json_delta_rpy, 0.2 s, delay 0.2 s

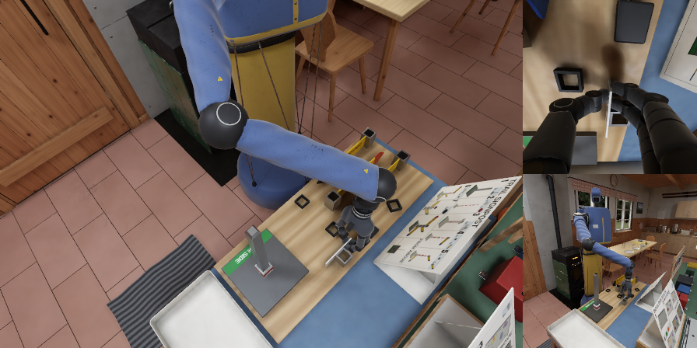R 821 13 810, 13 -16 -98, 90 42 5, 0, tips 0 -11 175, 15 9 177, -15 9 177. Base. Camera 1137 -293 1922, -52 8 -85, 30 95 -10

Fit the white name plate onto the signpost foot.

{"arm": {"position": {"x": -0.3, "y": -0.4, "z": 34.5}}}
